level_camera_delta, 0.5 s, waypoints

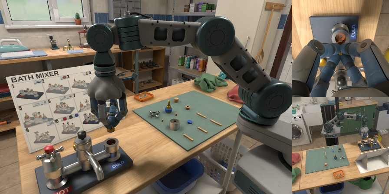R -111 310 488, 1 100 0, -16 0 -99, 3, tips 0 -11 157, 12 0 157, 0 11 157, -10 0 158. Base. Camera 478, 1 41 91, 100 -2 0

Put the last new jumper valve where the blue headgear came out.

R498537497500499501497t500507496i489500494m500488493r512500493 B500500500
